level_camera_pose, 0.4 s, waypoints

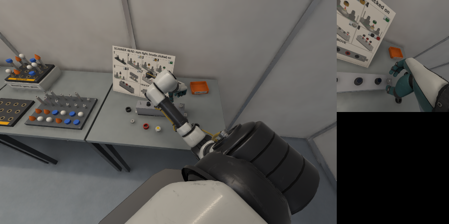R 34 550 515, -1 100 0, 55 0 84, 34, tips 15 22 124, 24 71 126, 6 71 126, -10 40 66, -21 39 59. Base. Head -41 53. Camera 1539, 0 80 60, 100 0 0
R508638379499600500555500584034t500500500i500500500m500500500r500500500l500500500 B500500500 E500500

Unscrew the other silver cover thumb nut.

R518653380500600500586499552034
